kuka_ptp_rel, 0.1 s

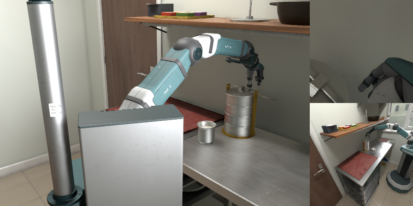R joints 59 46 55 32 4, 474 -656 262, 13 -13 -98, 46 -87 18, 38, tips 15 7 125, 15 77 126, 6 43 75. Torso joints 686. Base. Camera -756 78 636, 93 -19 -32, -21 -98 -2

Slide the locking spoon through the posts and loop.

PTP_REL {A1 -0.48, A2 0.18, A3 -0.37, A4 0.23, A5 0.72}
GRIP(24.6)
SET_thumb({thumb_x 0.0, thumb_y 3.3, thumb_z 0.3})
